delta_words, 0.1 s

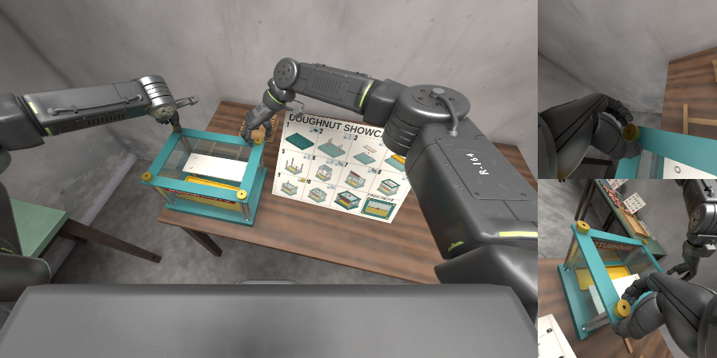R -32 461 424, 1 100 0, -95 1 -31, 34, tips 12 16 105, 20 63 106, 5 63 105, -8 33 55, -19 34 48. L -294 461 479, 0 100 1, 55 0 -84, 34, tips 12 -16 105, 20 -63 106, 6 -63 105, -8 -34 54, -18 -33 49. Base. Head 0 58. Camera 669, 0 85 52, 100 0 0

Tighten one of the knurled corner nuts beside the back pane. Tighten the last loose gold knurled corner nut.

R left 3 near 2 ccw 13t500500500m500500500r500500499l501500501 L left 3 near 1 ccw 2 open 1t500501500i500500500r500500501l500500501 B500500500
